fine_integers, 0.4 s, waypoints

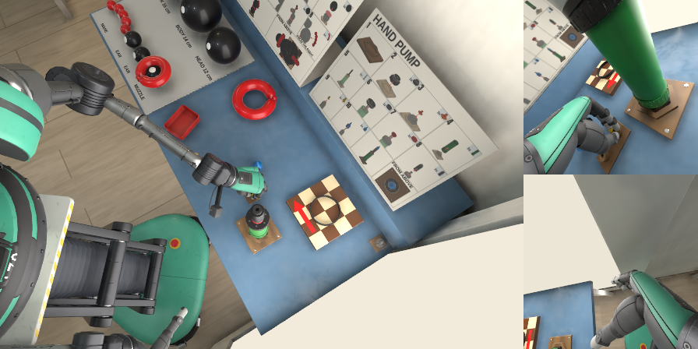R 321 -115 941, 52 55 -65, 21 -82 -53, 96, tips 15 -12 123, 21 106 124, 4 106 125, -13 107 122, -28 104 102. L 419 262 773, 0 0 -100, -99 -12 0, 2, tips 15 -36 124, 24 -50 125, 7 -57 126, -10 -40 66, -21 -39 59. Camera 474 12 1759, -3 30 -95, 100 10 0
32135,-11460,94084,-24171,-569,-7804,9600,1497,-1204,12306,2111,10565,12424,397,10633,12532,-1253,10669,12162,-2811,10438,10221,41915,26238,77311,23505,-20818,-25,219,1511,-3633,12412,2384,-5030,12508,659,-5676,12554,-1000,-4020,6554,-2117,-3899,5886

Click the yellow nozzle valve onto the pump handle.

32168,-11381,94103,-24144,-516,-7863,9600,1492,-1200,12307,2112,10562,12425,393,10631,12533,-1256,10666,12164,-2813,10435,10223,41923,26250,77260,23507,-20813,-31,0,1505,-4088,12271,2302,-4860,12496,609,-5135,12370,-995,-4010,6024,-2037,-3997,5474
